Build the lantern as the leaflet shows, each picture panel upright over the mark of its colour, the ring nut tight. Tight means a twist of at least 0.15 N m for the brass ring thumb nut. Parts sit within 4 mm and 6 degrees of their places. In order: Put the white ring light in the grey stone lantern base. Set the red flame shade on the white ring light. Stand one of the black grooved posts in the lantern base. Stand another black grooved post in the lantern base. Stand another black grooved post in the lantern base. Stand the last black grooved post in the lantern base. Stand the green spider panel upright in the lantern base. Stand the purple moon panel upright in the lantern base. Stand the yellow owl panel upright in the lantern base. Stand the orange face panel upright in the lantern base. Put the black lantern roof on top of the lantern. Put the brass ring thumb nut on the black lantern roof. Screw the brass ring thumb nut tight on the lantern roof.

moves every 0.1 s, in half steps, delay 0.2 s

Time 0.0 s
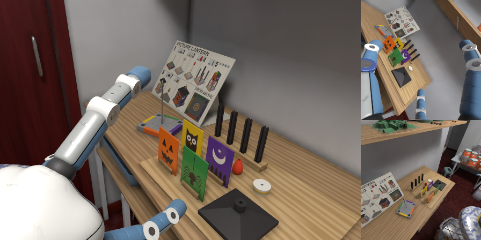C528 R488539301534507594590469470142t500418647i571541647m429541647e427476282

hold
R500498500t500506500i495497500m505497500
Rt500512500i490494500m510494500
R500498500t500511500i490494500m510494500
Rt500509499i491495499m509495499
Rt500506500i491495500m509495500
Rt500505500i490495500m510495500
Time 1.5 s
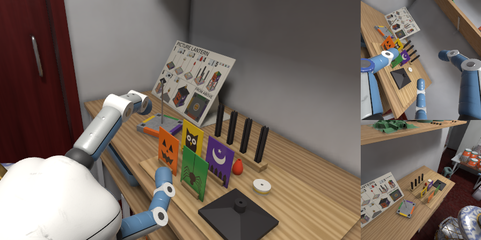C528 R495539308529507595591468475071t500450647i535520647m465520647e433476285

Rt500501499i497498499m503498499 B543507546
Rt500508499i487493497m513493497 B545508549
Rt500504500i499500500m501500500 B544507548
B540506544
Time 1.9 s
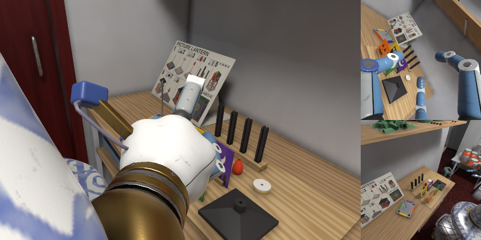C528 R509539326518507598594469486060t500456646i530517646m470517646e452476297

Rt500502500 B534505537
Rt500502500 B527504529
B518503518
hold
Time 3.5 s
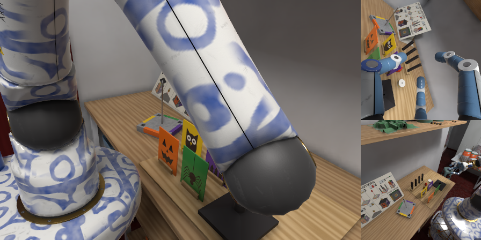C528 R530551353514527595592462497060t500462646i533519647m467519647e470475315

R536556529461514493500
R534558531460514494500
R536558532459512496500
R536558532460510499500
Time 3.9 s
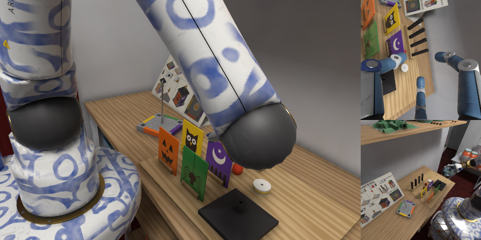C528 R538564359525550583590456500060t500462646i533519647m467519647e470473322

R537558531458510500500
R537558531459510503500
R536556532458508505500
R536554529459508506500
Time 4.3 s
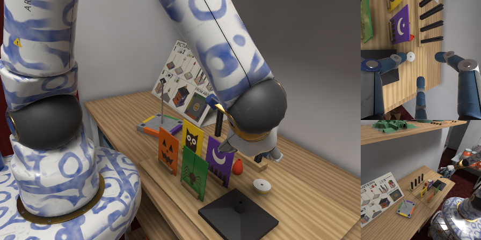C528 R546577365529571565590457507060t500462646i533519647m467519647e473472327

R536552529460506509500
R534550528460506512500
R536548529460506512500
R533548530460506512500
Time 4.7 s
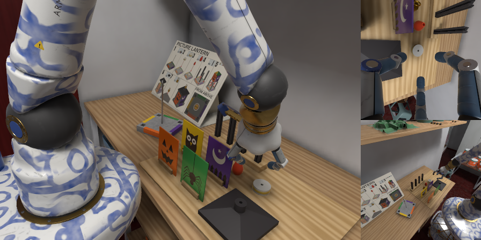C528 R554590371524589539594468515060t500462646i533519647m467519647e482475334

R533548530460504512500
R534550528460504512500
R533550526463506511500
R530550523473504508500
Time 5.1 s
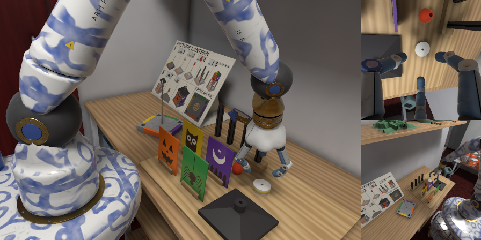C528 R560599376518597517596479519060t500462646i533519647m467519647e492481351

R524544519483502503500
R513528509492502502500
hold
hold
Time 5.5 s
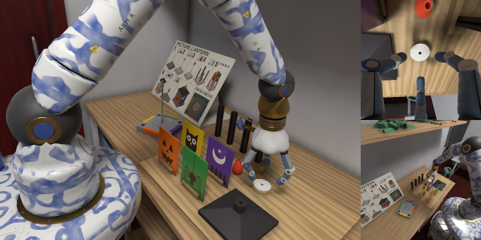C528 R565608379514599503597486519060t500462646i533519647m467519647e500488363

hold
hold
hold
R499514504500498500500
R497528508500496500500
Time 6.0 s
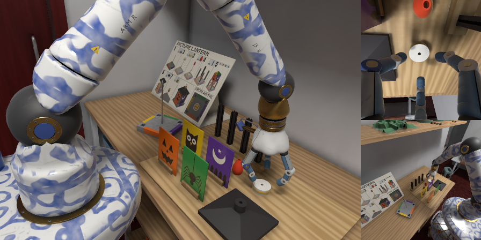C528 R565608379514599503597486519060t500462646i533519647m467519647e500488363

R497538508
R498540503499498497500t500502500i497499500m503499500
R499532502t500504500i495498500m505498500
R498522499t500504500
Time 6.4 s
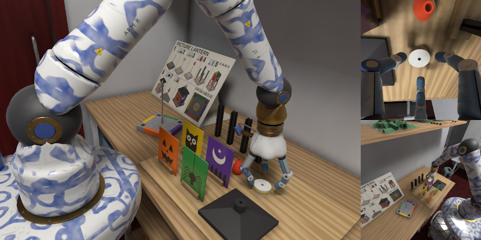C528 R564615381514599503597485521059t500463646i533519647m467519647e503492365

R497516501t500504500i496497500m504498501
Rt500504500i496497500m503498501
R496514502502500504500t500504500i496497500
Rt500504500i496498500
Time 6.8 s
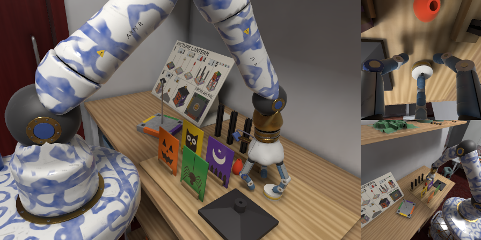C528 R565616380517599502596483521051t500467646i528516647m470518645e503492366

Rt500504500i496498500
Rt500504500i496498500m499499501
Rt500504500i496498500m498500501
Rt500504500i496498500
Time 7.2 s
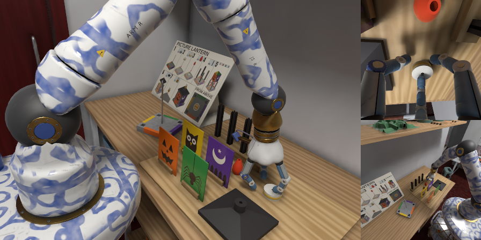C528 R564616380517599502596483522043t500473646i523513647m469519645e503492366

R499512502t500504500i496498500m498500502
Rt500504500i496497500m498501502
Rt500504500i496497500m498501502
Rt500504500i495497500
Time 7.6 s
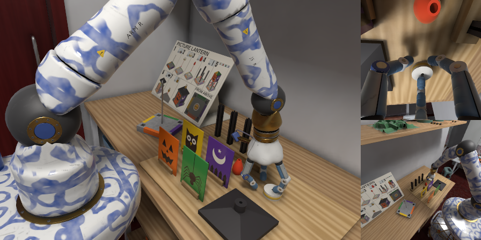C528 R564616381517599502596483522038t500477646i519511647m468519645e503493366

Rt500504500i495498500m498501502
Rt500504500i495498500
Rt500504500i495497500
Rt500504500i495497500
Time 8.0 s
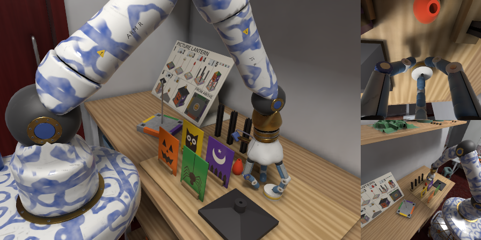C528 R564616381516599502596484522031t500482646i514508647m468519645e503493366

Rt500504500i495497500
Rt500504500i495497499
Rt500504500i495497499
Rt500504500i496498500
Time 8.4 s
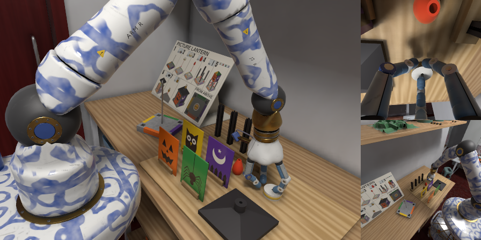C528 R564616381516599502596484522024t500487646i508505647m468519645e503493366

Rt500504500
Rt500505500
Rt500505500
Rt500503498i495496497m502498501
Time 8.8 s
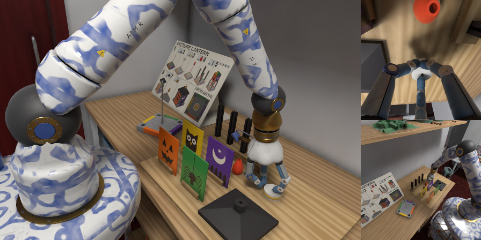C528 R564616381516599502596484522019t500491647i505504647m468519645e503493366

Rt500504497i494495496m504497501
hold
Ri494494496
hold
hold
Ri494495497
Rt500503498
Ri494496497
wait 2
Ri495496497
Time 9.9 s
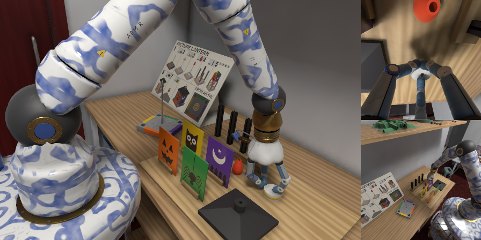C528 R565616381516599502596484522017t500491646i503504647m468518645e503493366

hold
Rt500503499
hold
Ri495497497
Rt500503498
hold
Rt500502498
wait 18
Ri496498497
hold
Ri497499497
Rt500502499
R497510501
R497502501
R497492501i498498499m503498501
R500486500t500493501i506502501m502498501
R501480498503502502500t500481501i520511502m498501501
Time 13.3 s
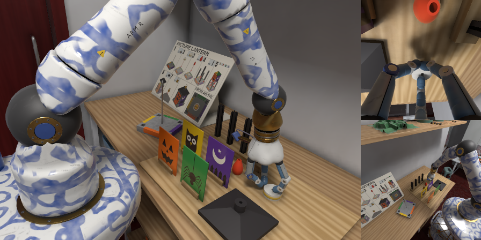C528 R564616381515599502596484522016t500492646i503505646m470518646e503492366

R502482497502504501500t500473501i528515501m496502501
R505488496502506501500t500476500i525514500
R507492497502508501500
R506494495499508502500i507503499
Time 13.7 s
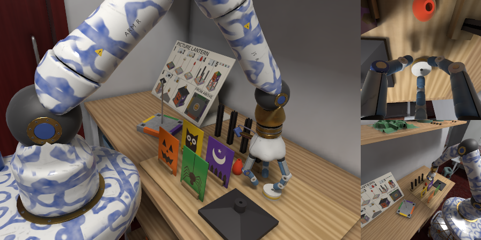C528 R565612380515599503597485519052t500466647i526517647m468518647e502491364

R506494495499508502500t500499500
R506496495500508500500
R506496495502508501500
R506494495502508501500
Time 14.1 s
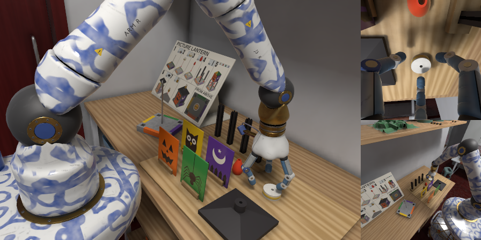C528 R566611379514599502598486512061t500461647i533520647m467519647e502491365

R506494495500508500500t500501500i500499500
R506494495500508500500
R507496497500506500500
R508496496500506500500
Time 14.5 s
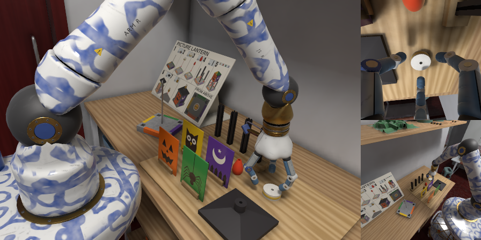C528 R567610378514599502599486507060t500462647i533519647m467519647e502491364

R506496495502508501500
R505494493502508501500
R506494495500508500500
R507494497500508500500
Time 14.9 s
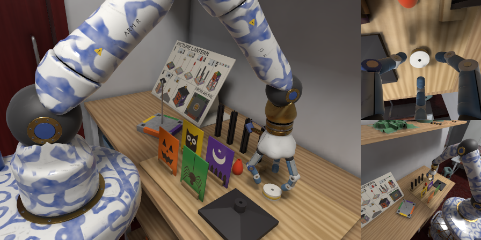C528 R569609377513599502599487502060t500462647i533519647m467519647e502491364

hold
hold
hold
R499514497498500499500
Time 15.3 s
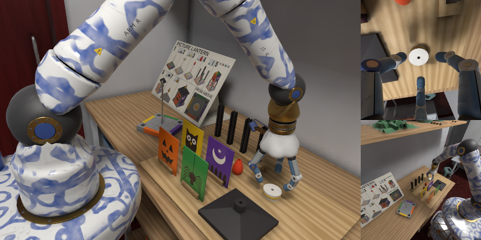C528 R570608377513599502599487499060t500462647i533519647m467519647e502491364

R502528494497502498500
R502538497
R501538498t500503500i498499500m502499500
R500530500498500499500t500505500i496498500m504498500
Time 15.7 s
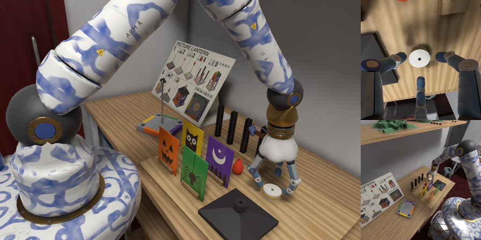C528 R570613376514599500599486498060t500462647i533519647m467519647e504493366

R500518500t500505500i496498500
R500510500t500505500i496498500m504497500
Rt500505500i496498500m504497500
Rt500505500i496498500m504498500
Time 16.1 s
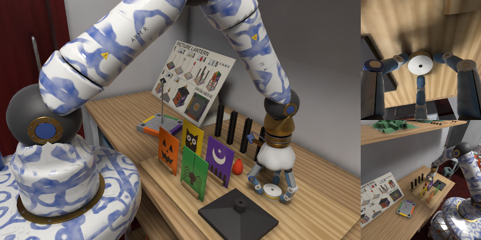C528 R570618376514599499599486498049t500468646i529517646m472516647e506496367

Rt500505500i496498500m504498500
Rt500505500i496497500m504498500
Rt500502499i497498499m503498499
Rt500506497i491494496m509495496
Rt500511495i485491493m515491493
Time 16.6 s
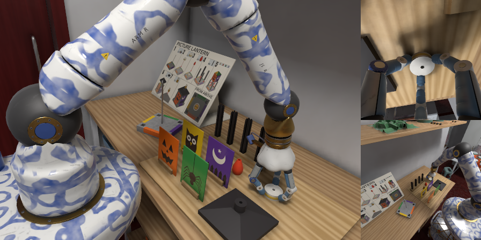C528 R570618376515599500599485498043t500472647i526516647m474515647e506496367

Rt500513495i483490493m517491493
hold
Ri484491494m516492494
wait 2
R498478499t500510497i486492495m513494495
R497456501t500509497i488493496m512495496
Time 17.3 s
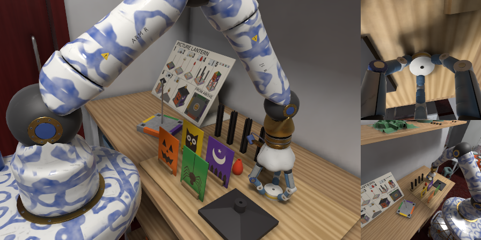C528 R570618376515599500599485498040t500473646i525515646m476513646e506496367

R489432512500496500500t500508497i489494496m510495496
R479416524499490502500t500507497i490495496m509496496
R465410539499482502500t500507498m509496497
R453416550501474503500t500506498i491495497m509496497
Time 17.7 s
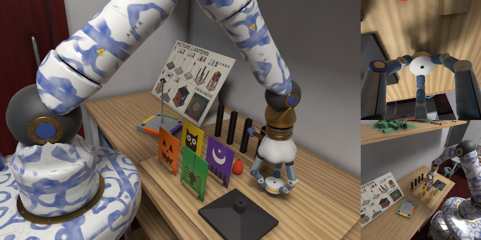C528 R569608378515599500599485500040t500473646i526515646m476514646e499489366

R446426560499470504500m508496497
R441432564498468503500i492495497
R437436570499468502500
R436440572501468503500
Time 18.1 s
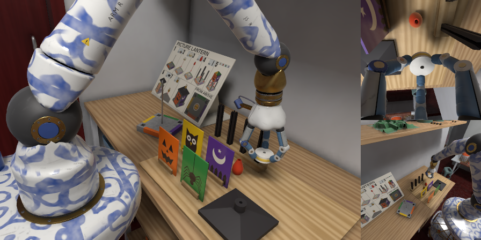C528 R559591388513599502597487518041t500473646i526515646m475514646e487480365

R436448572499470504500m508497498
R433452575501468503500
R429458578499468502500
R429460578499470502500
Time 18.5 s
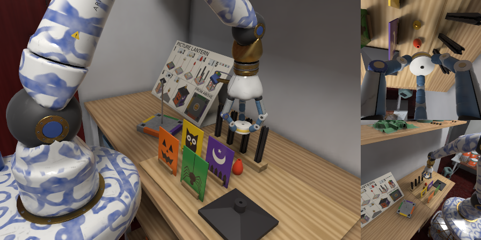C528 R545579403512599504591488539041t500473646i526515646m475514646e476475364

R430464580501470503500
R429470578502468501500
R428474579502468501500
R427474581502470501500
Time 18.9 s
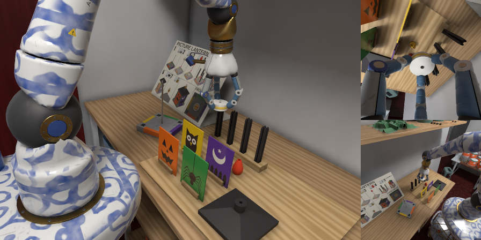C528 R528570422510599507578488561041t500473646i526515646m475514646e470473365

R427478581502470501500
R427480581502468501500
R428482579502468501500
R427482581503470499500
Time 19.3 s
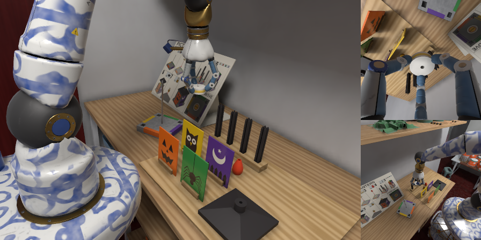C528 R515566437508599509565488575041t500473646i526515646m475514646e467474369

R426484583503470499500
R428488579503472499500
R438494569503480499500
R449500557502488501500
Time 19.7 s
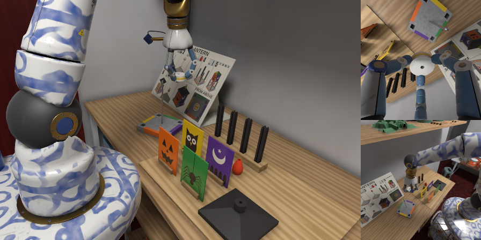C528 R498562456506599512545487588041t500473646i526515646m476514646e466476376

R468514536
R484524520
R494518505501500498500
R497506501
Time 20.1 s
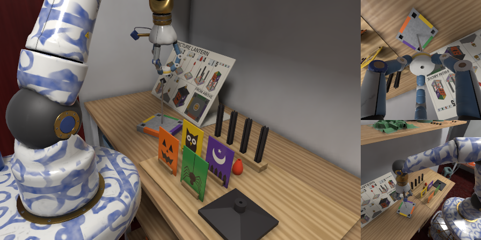C528 R490564464505599512540487591041t500473646i526515646m476514646e466479382

hold
hold
hold
R501504498t500505498i491496497
R501508498
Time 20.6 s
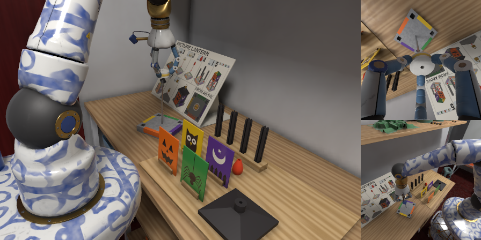C528 R490566465506599513540486591041t500473646i526515646m476514646e466479382

R501510498
R501510498
R501510498
R501510498501500503500
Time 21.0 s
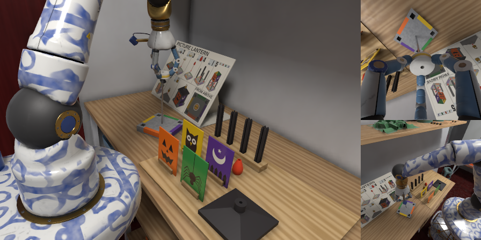C528 R490567464506599513540486591041t500473646i526515646m475514646e466479382

R500510500
R500510500500500500500
R498510499
R498510499
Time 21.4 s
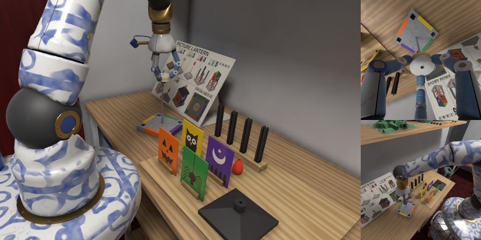C528 R490570464505599513540486591041t500473646i526515646m475514646e467480383

R500512500
R500512500
R500510500
R500510500
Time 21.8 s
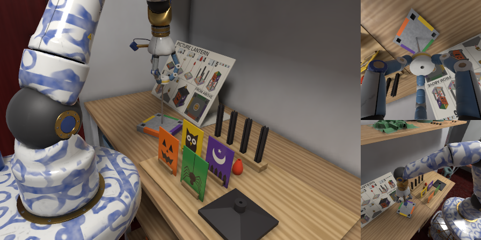C528 R490572464505599512540487591041t500473646i526515646m475514646e467480383

R500510500
R501510498
hold
hold
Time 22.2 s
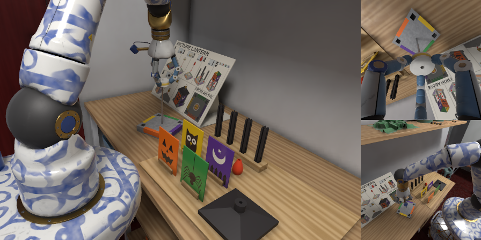C528 R490574464505599512540487591041t500473646i526515646m475514646e467480384

hold
R499500497511500495500
R498500496521500490500
R497500493528500488500
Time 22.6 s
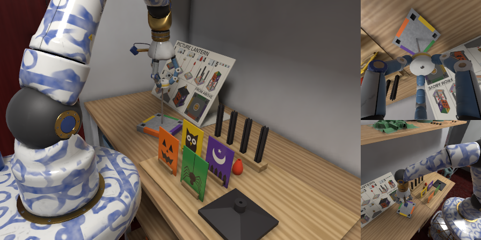C528 R490575464505599513540486591041t500473646i526515646m475514646e467480383

R499502494531500487500
R499502494532500486500
R499502494532500486500
R499502494529500486500
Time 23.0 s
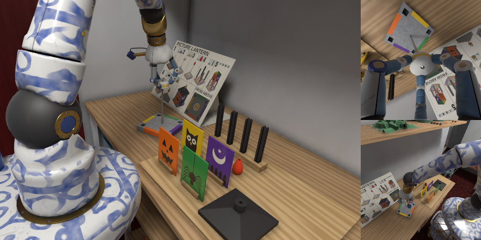C528 R490575464514594533538465586041t500473645i526516646m476514647e462475375

R498500496525500488500
R498500499517500493500
R500502500507500497500t500504500i490493496m507496497
R503502502496500502500i496497499
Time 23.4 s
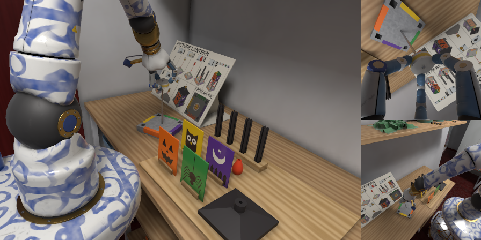C528 R489575463522584549534446577037t500474645i523515646m478514646e457472370

R502500504489500505500t500506498i495496498m504497498
R502500504487500505500
R502504504487500505500
R502524501
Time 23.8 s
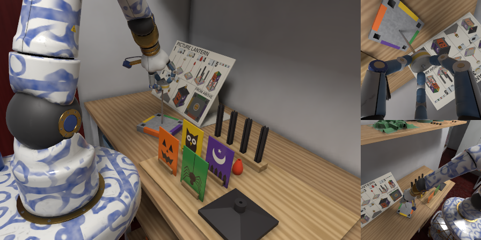C528 R489575463520586547534449579035t500473646i523513645m480512645e459473371

R502548501496500502500
R502566501
R502574501
R502578501
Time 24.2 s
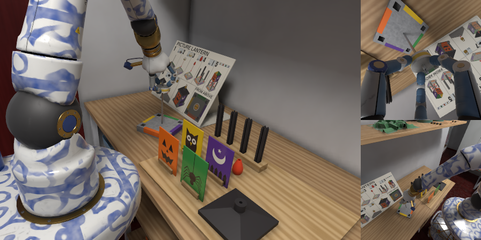C528 R489582463519589543535454581035t500473646i523513645m480512645e461475377

R502578501
R502580501
R502576501
R502558501
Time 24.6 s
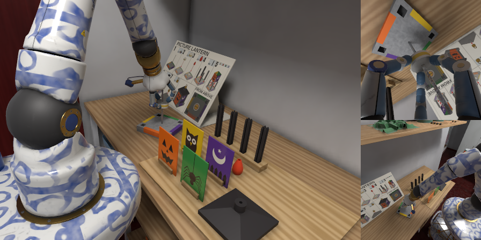C528 R489598463518589542535454581035t500473646i523513645m480511645e461481388

R502540501
R502526501
R502520501
R502512501
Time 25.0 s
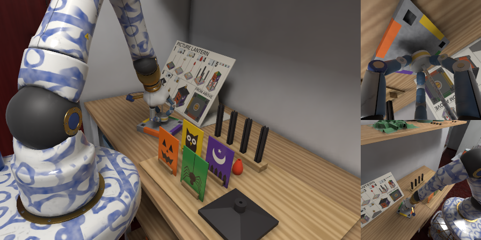C528 R489610464518589542535454581035t500473646i523513645m480511644e461486395

hold
hold
R502496501t500506498
R502492501t500502499i498499499m499500500
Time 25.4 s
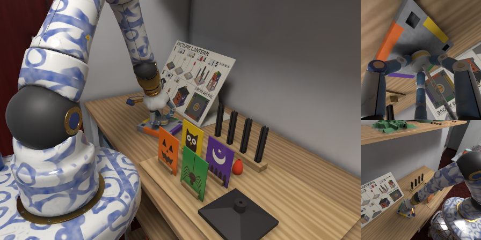C528 R489611463518589542535454581035t500473646i523513645m480511645e460487396

R502492501t500495501i505503501m493504502
Rt500491501i509505501m488507502
Rt500491501
hold
